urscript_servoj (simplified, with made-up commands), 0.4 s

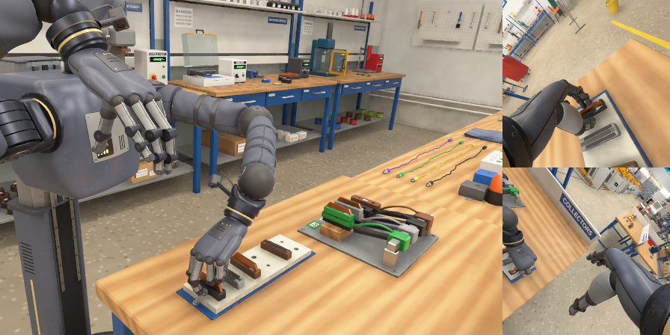R joints 121 70 -77 118 -88 98 -133, 437 -303 1224, 0 0 -100, 100 0 0, 96, tips 15 -12 123, 21 106 124, 4 106 125, -13 107 122, -28 104 102. L joints 86 7 -97 78 115 -55 -50, 468 -131 915, 0 0 -100, 35 94 0, 26, tips 15 -26 124, 24 -67 126, 7 -67 125, -10 -40 66, -21 -39 60. Torso joints 680. Base. Camera 765 -707 1392, -34 88 -34, 92 38 6
right: servoj([2.1116, 1.2279, -1.3398, 2.0508, -1.5410, 1.7043, -2.3206])
right: rq_move(0)
right: set_thumb([0.015, -0.012, 0.123])
right: set_index([0.021, 0.106, 0.124])
right: set_middle([0.004, 0.106, 0.125])
right: set_ring([-0.013, 0.107, 0.122])
right: set_little([-0.028, 0.104, 0.102])
left: servoj([1.4947, 0.1233, -1.6862, 1.3565, 2.0034, -0.9606, -0.8694])
left: rq_move(187)
left: set_thumb([0.015, -0.026, 0.124])
left: set_index([0.024, -0.067, 0.126])
left: set_middle([0.007, -0.067, 0.125])
left: set_ring([-0.010, -0.040, 0.066])
left: set_little([-0.021, -0.039, 0.060])
set_torso([0.680])
set_base([0.000, 0.000, 0.0000])

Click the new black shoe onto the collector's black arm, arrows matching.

left: servoj([1.4947, 0.1230, -1.6860, 1.3557, 2.0035, -0.9615, -0.8698])
left: rq_move(249)
left: set_thumb([0.015, -0.031, 0.124])
left: set_index([0.024, -0.059, 0.126])
left: set_middle([0.007, -0.060, 0.125])
left: set_ring([-0.010, -0.040, 0.065])
set_base([0.000, 0.000, 0.0001])
